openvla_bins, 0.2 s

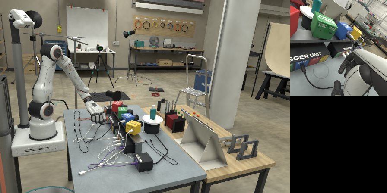R -364 217 1691, -3 95 32, 83 20 -53, 13, tips 24 42 155, 24 92 157, 9 62 105, -14 57 93, -30 55 85. Base. Camera 836, 8 -95 -31

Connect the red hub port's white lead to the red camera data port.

109 123 151 129 100 122 24 128 128 128 128 128 128 128 128 128 128 128 128 128 128 128 128 128 128
